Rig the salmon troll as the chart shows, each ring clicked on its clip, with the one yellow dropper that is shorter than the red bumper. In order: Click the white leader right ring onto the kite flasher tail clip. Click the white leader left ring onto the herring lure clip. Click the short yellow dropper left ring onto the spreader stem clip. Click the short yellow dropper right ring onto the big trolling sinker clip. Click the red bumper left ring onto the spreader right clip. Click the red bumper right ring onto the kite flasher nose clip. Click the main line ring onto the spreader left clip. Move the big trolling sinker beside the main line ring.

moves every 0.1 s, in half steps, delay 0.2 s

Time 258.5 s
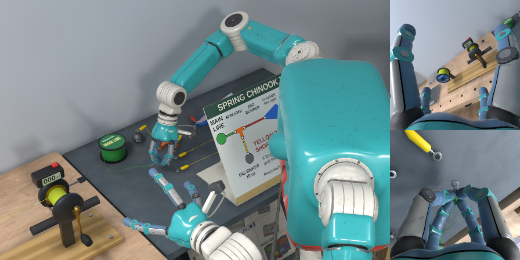C534 R461800642481594471420468450008t500491621i511500621m500512623r489500622e523719699 L473705486436507577576495564126t500573623i573500623m500427623r427500623e551754427

R501510469465534498500e515526506
R505516465464526503500e517534504
R507524461468516508500e513534502
R510526471481506507500e507532497
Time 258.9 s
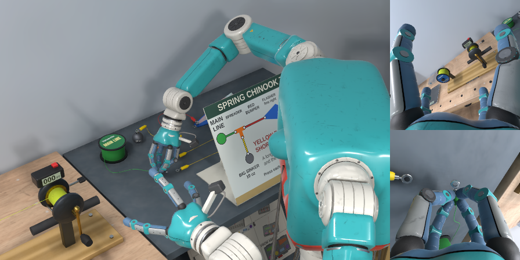C534 R461802636472585455410460482008t500491621i511500621m500512623r489500622e526723701 L473705486436507577576495564126t500573623i573500623m500427623r427500623e552754427

R508524484
R504514493
R501504498500500500500
R502498501
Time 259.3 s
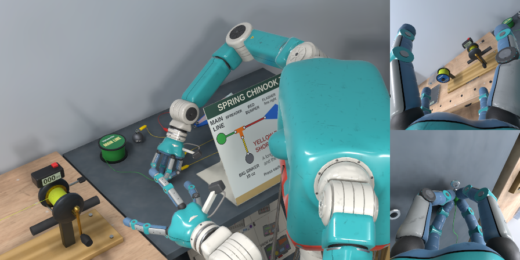C534 R462807630467578447411456491008t500491621i511500621m500512623r489500622e528729701 L473705486436507577576495564126t500573623i573500623m500427623r427500623e552754427

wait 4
R502498501
hold
hold
hold
R500500500t500519487i470500477m500469475r529500476
Rt500516490i474500482m500473480r526500481
Rt500511493i481500488m500479486r519500487
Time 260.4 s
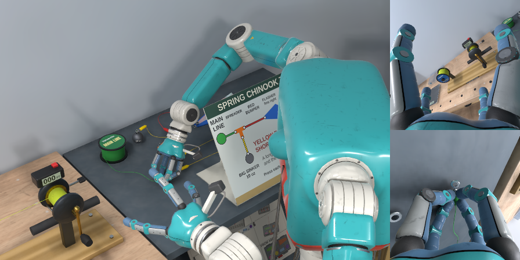C534 R462808630467578447411456491008t500491621i511500621m500512623r489500622e528730700 L473705486436507577576495564126t500573623i573500623m500427623r427500623e552754427

Rt500500499i494500497m500493495r505500496
Rt500492502i505500501m500504500r495500501
Rt500491502i506500501m500505500r493500501
R502500501t500491503i506500502m500506501r492500502
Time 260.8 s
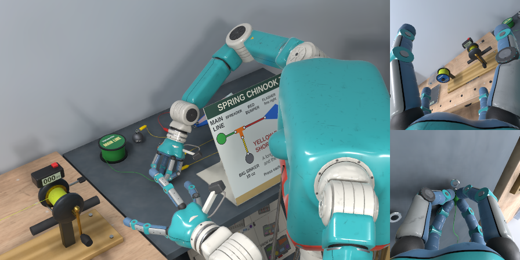C534 R462808630467578447411456491010t500490621i512500622m500513622r489500622e528730700 L473705486436506577576495564126t500573623i573500623m500427623r427500623e552754427

R503500502501500498500t500489503i506500501m500506501r490500502
R503494502509500494500t500489503m500504501r490500502
R505488503518500488500t500489503i502500500m500502500r490500502
R503484499533500479500t500490503
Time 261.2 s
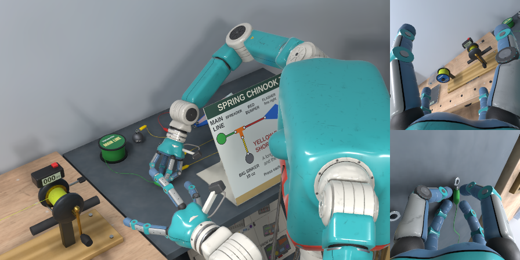C534 R462807630467578447411456491022t500484622i519500623m500519623r484500622e528730700 L473705486436506577576495564126t500573623i573500623m500427623r427500623e552754427

R497484493547500469500r501500500
R492486490555500465500t500499500
R493488488555500465500t500505499r504500500
R495488487548500472500t500506499r502500500
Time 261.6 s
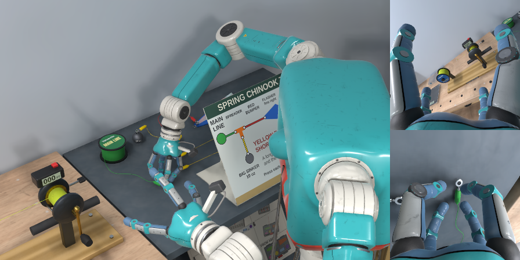C534 R462805631482594471405477481033t500474625i520500623m500520623r477500624e519725696 L473705486436507577576495564126t500573623i573500623m500427623r427500623e552754427

R495488487536500479500
R496492492521500487500t500502499
R499496497
hold
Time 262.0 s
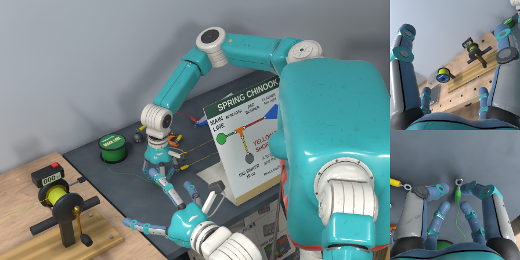C534 R461803629501600502403502478028t500479624i520500623m500520623r480500623e504723682 L473705486436507577576495564126t500573623i573500623m500427623r427500623e552754427

R503496499500500500500
hold
R498498499
R493502500504506498500
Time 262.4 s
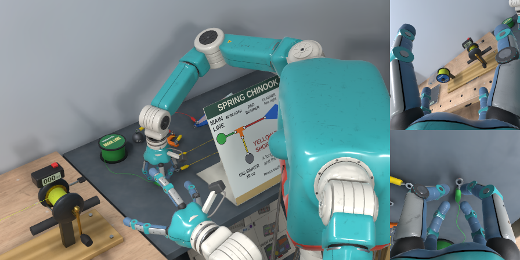C534 R461803629502600504402503478027t500480623i520500623m500520623r480500623e503723680 L473705486436507577576495564126t500573623i573500623m500427623r427500623e552754427

R487506501505512496500
R487512501505510496500e490502483
R494518501
R499518502
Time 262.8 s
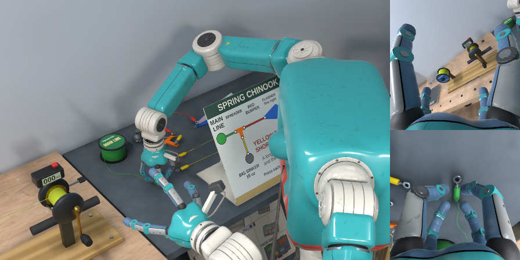C534 R459805629504600506402505483027t500480623i520500623m500520623r480500623e501724678 L473705486436507577576495564126t500573623i573500623m500427623r427500623e552754427

R503514502
hold
hold
hold
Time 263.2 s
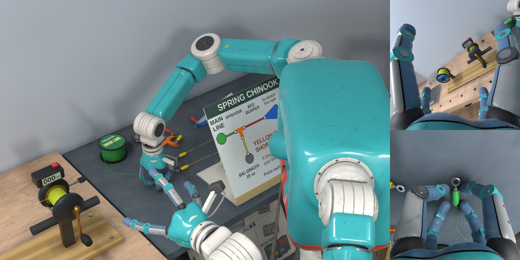C534 R459808629505600507401506484027t500480623i520500623m500520623r480500623e500725676 L473705486436507577576495564126t500573623i573500623m500427623r427500623e552754427

Rt500505500i496500500m500496500r506500499
hold
Rt500505500i495500500m500496500r505500500
Rt500505500i496500500m500496500r504500500
Rt500505500i496500500m500496500r504500500
Rt500499500i500500501m500496500r505500500
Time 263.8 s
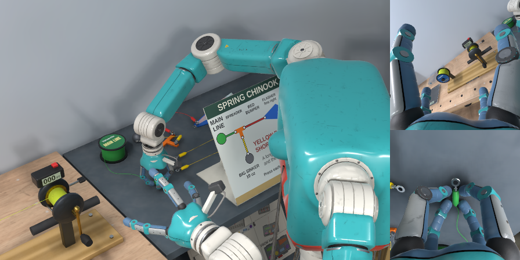C534 R459808629505600507401506484019t500485623i516500623m500517623r485500623e500725676 L473705486436507577576495564126t500573623i573500623m500427623r427500623e552754427

R500500500t500503498i495500498m500496498r505500498
Rt500511494i486500492m500486492r514500492
Rt500517490i477500485m500479486r522500485
Rt500517490i477500485m500477485r523500484
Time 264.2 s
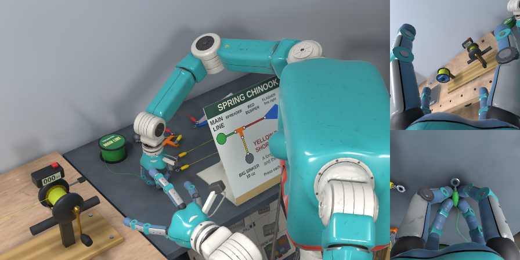C534 R459808629505600507401506484015t500486623i515500623m500514623r487500624e500725676 L473705486436507577576495564126t500573623i573500623m500427623r427500623e552754427

Rt500515491
hold
hold
R503494502486500510500t500509495i485500492m500486492r515500491
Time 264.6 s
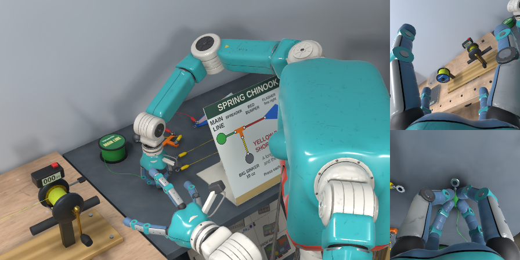C534 R459808629505600507401506484009t500490622i512500621m500512621r489500622e500725676 L473705486436507577576495564126t500573623i573500623m500427623r427500623e552754427

R505490503472500520500
R510490507461500529500t500510494i484500490m500485491r516500490
R512494508452500535500t500510495i485500491m500486492r515500491
R512498508447500539500t500510494i484500490m500484491r516500490
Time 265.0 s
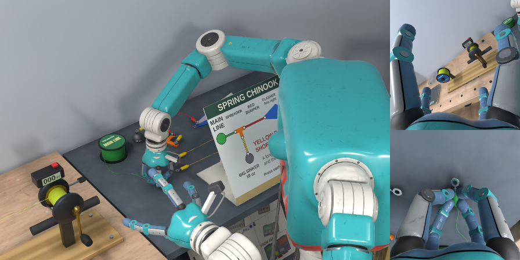C534 R459807629495600493401494484009t500490622i512500622m500512621r489500622e504725681 L473705486436507577576495564126t500573623i573500623m500427623r427500623e552754427

R510500507447500539500t500512493i481500489m500482490r518500489
R509502504457500531500t500514492i479500487m500480488r520500487
R508504503467500524500t500511494i483500490m500484491r517500490
R503502502481500514500t500504498i494500497m500494497r506500497
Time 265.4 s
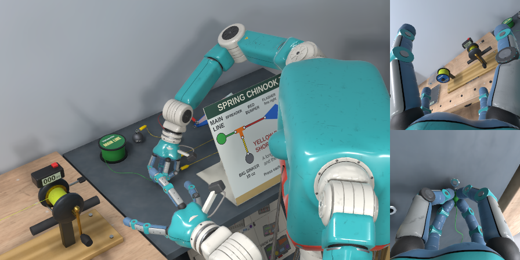C534 R461807630470586458407464492009t500490622i512500622m500512622r489500622e521728697 L473705486436507577576495564126t500573623i573500623m500427623r427500623e551754427

Rt500499500i501500500m500501500r499500500
Rt500497500i502500500m500502500r498500500
Rt500497500i502500500m500502500r497500500
Rr498500500
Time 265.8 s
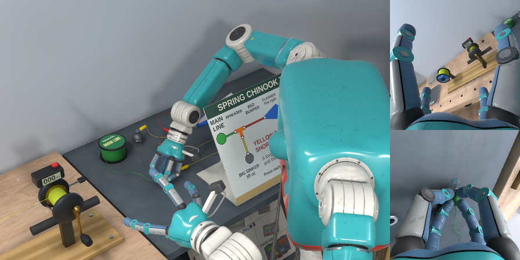C534 R461807630463577449411455497012t500489622i514500622m500514622r488500622e528730700 L473705486436506577576495564126t500573623i573500623m500427623r427500623e552754427

hold
Rt500497501i501500499m500501499r498500500
R502498501501500498500t500494501i503500499m500503499r494500500
R503490502509500494500t500491501i505500500m500504500r492500501
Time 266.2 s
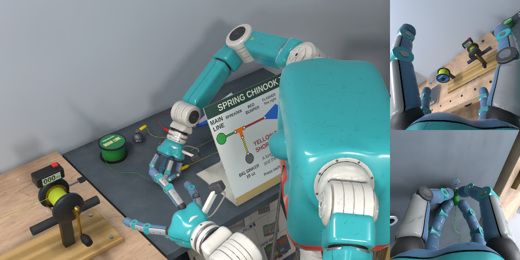C534 R461808630463577449411455497014t500488621i515500622m500515622r487500622e528730700 L473705486436506577576495564126t500573623i573500623m500427623r427500623e552754427

R503484502519500486500t500490502i504500501m500504501r491500502
R499482497533500476500t500492502r495500501e454474476
R497484491545500465500t500499501i501500501m500501501r499500501e428470456
R493486488553500461500t500502500
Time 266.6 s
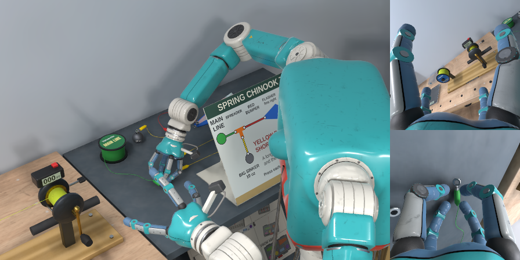C534 R462806631469584457408462493027t500479623i519500622m500519622r480500623e526728700 L473705486436507577576495564126t500573623i573500623m500427623r427500623e552754427

R492488490556500460500
R493488488547500466500r501500500
R495490487537500474500
R497494491522500486500
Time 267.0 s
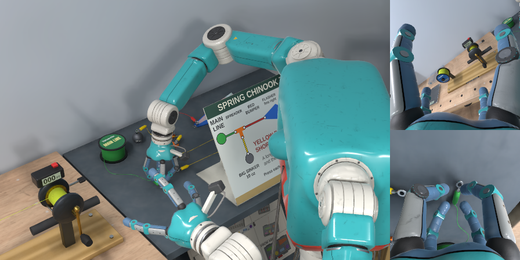C534 R461804629495600492401493484027t500479623i520500623m500520623r479500623e509724687 L473705486436507577576495564126t500573623i573500623m500427623r427500623e552754427

hold
R502496501
hold
R500498500500502500500
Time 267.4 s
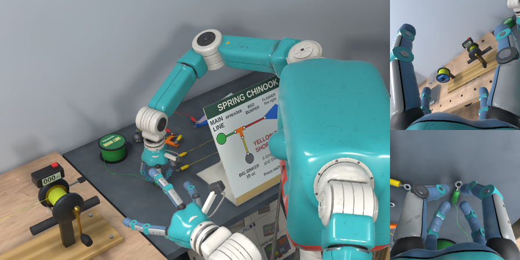C534 R460803628504600505401504484027t500480623i520500623m500519623r480500623e501723678 L473705486436507577576495564126t500573623i573500623m500427623r427500623e552754427

R493500503500508500500
R489502509501516498500
R489502509501520498500
R492504504501520498500
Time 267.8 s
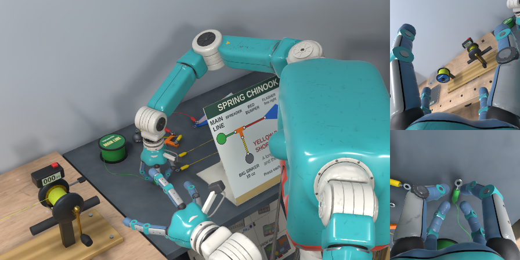C534 R459804629504600505401505488027t500480623i520500623m500519623r480500623e501723678 L473705486436507577576495564126t500573623i573500623m500427623r427500623e552754427

R498510503501514498500
R499516504
R501516503
R502512501
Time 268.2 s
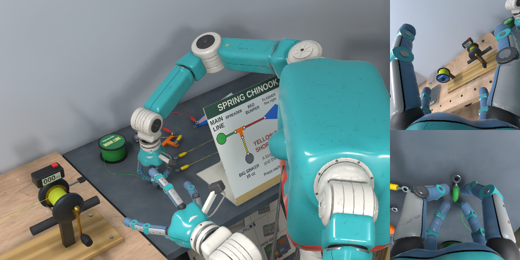C534 R458806630506600506400506500027t500480623i520500623m500519623r480500623e501725676 L473705486436507577576495564126t500573623i573500623m500427623r427500623e552754427

hold
hold
hold
Rt500505500i496500500m500496500r505500500
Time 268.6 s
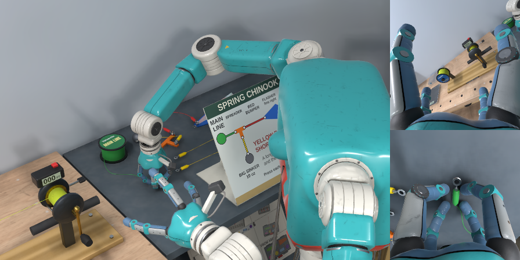C534 R458808630506600506400506500026t500480623i520500623m500519623r480500623e501726676 L473705486436507577576495564126t500573623i573500623m500427623r427500623e552754427

hold
Rt500505500i496500500m500496500r505500500
Rt500505500i496500500m500496500r505500500
Rt500505500i496500500m500496500r505500500
Rt500501500i495500500m500495500r506500500
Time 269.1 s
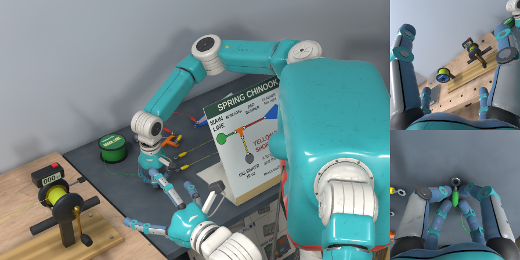C534 R458808630506600506400506500018t500484623i516500623m500516623r484500623e501726676 L473705486436507577576495564126t500573623i573500623m500427623r427500623e552754427

Rt500504497i494500497m500494497r507500496
R502500501t500511493i485500491m500485491r516500490
Rt500517490i477500484m500477484r524500483
Rt500511494i482500489m500482489r518500488
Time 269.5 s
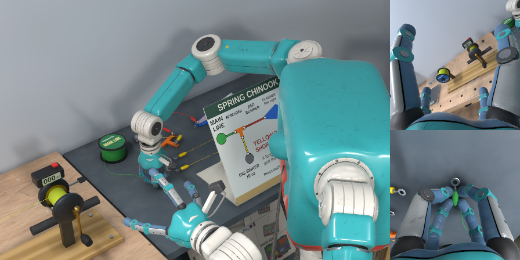C534 R458808630506600506400506500014t500487623i514500624m500514624r487500624e501726676 L473705486436507577576495564126t500573623i573500623m500427623r427500623e552754427

Rt500509495i484500490m500483490r517500489
hold
hold
R503494502486498510500t500510494i482500488m500481488r519500487
R504492505472492520500t500511493i481500487m500480487r521500486
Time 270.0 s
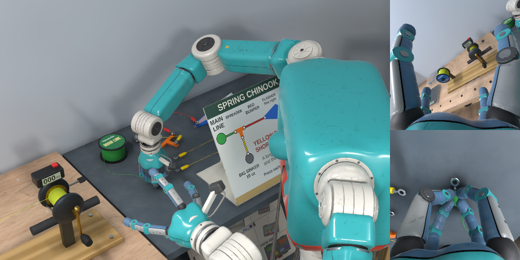C534 R458808630506600506400506500009t500490621i512500622m500512622r489500622e501726676 L473705486436507577576495564126t500573623i573500623m500427623r427500623e552754427

R505492511461486529500t500512493i479500486m500479486r522500485
R507494512453484538500e574500579
R508498513449484543500m500478485
R507500512450484541500
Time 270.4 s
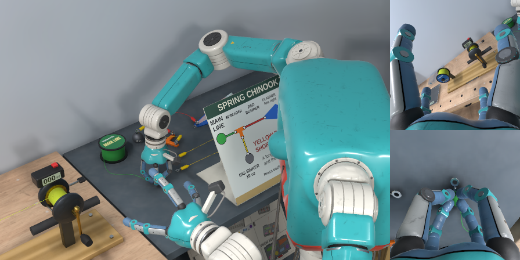C534 R458807631494599488400493495008t500490621i512500622m500512622r489500622e508727686 L473705486436507577576495564126t500573623i573500623m500427623r427500623e552754427

R506502509459486535500
R503502507471492529500
R502502504484496516500
R501500503t500507496i485501491m500484490r516501490
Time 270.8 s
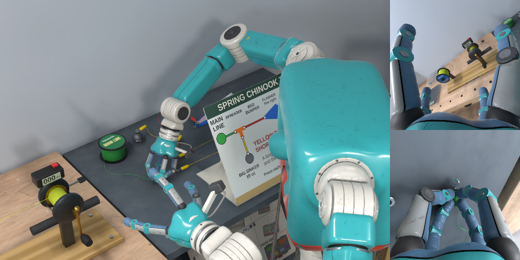C534 R459807632470583454408462492008t500490621i512500622m500512622r489500622e524729698 L473705486436507577576495564126t500573623i573500623m500427623r427500623e551754427

Ri485501491r516501490
Ri485501491r516501490
Rt500506497i489501494m500488493r512501493
Rt500502499i496500498m500496498r504500498
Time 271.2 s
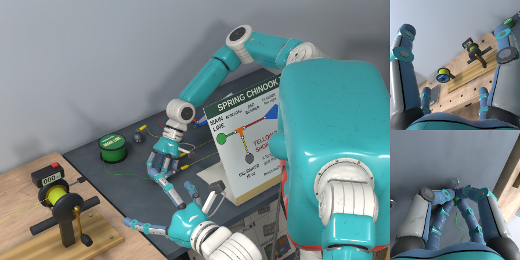C534 R459808633465578447411455493009t500490621i512500622m500512622r489500622e527731700 L473705486436506577576495564126t500573623i573500623m500427623r427500623e551754427

Rt500499500i501500500m500501500r499500500
Rt500498500i502500500m500502500r498500500
Rt500498500i502500500m500502500r497500500
Rt500498500
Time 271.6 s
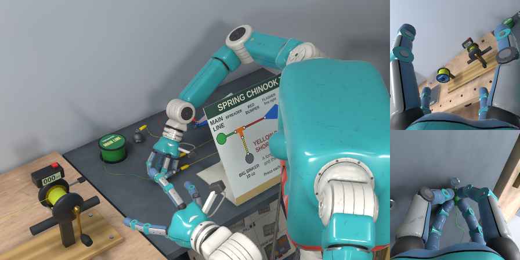C534 R459808633465578448411456493011t500489621i513500622m500514622r489500622e527731700 L473705486436507577576495564126t500573623i573500623m500427623r427500623e552754427

hold
Rt500498501r497500501
Rt500498501
Rt500497501r496500502
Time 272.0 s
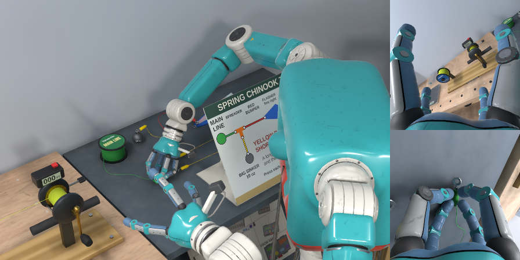C534 R459808633466578448411456493014t500488621i515500622m500515622r488500621e527731700 L473705486436507577576495564126t500573623i573500623m500427623r427500623e552754427

hold
Rm500499500r495500502
Rt500497501
hold
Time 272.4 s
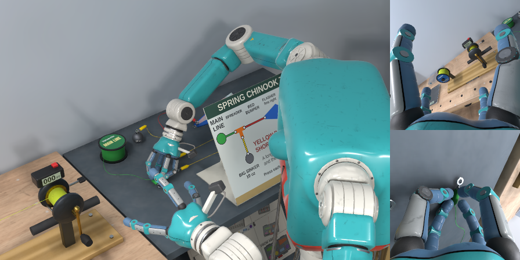C534 R459808633466578448411456493014t500488621i515500622m500515622r488500622e527731700 L473705486436507577576495564126t500573623i573500623m500427623r427500623e551754427

Rt500494502i502500500m500503500r492500502
R502492501506502492500m500503500r491500502
R502484501512506482500t500494502r491500502
R497482498526512469500t500496501
R493484493536516457500t500499500i502500500m500501500r499500500
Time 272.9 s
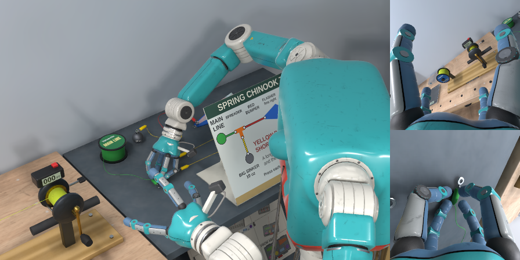C534 R459807633468581450409460493020t500483622i516500622m500517622r482500623e527730700 L473705486436507577576495564126t500573623i573500623m500427623r427500623e551754427

R490486491545520451500m500502501
R491490489550522452500i503500501
R489490488551524453500r501500500
R487492487552524455500t500499501m500501500e414492389
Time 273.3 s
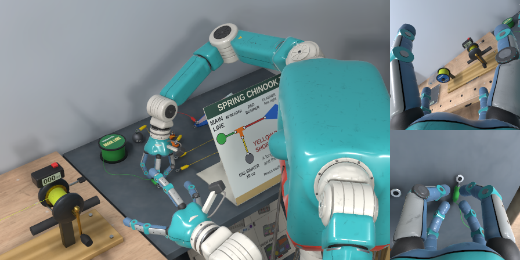C534 R458805632492597478400491498024t500481622i518500622m500518623r479500623e514725692 L473705486436507577576495564126t500573623i573500623m500427623r427500623e552754427

R483492482546518464500m500501500
R483492479537514474500
R492496487522508486500
hold
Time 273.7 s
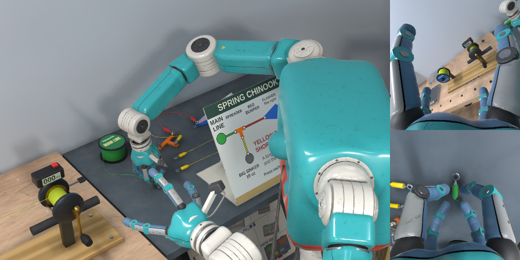C534 R455804630520597512403519515026t500480623i519500623m500519623r480500623e497724670 L473705486436507577576495564126t500573623i573500623m500427623r427500623e552754427

hold
R502498501500500500500
R501498498
hold
